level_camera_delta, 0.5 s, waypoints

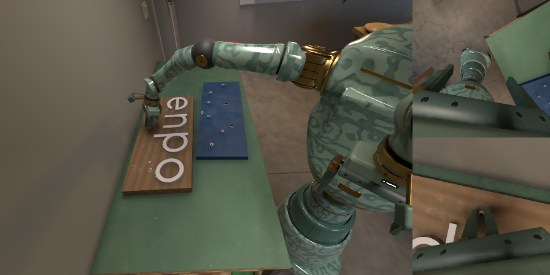R -313 637 691, -34 92 -19, -45 1 89, 14. L 251 364 161, 0 100 0, -75 0 66, 110. Base. Camera 698, -4 73 69, 100 6 0

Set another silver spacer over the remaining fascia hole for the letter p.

R520463499500498499486 L500500500 B500500500
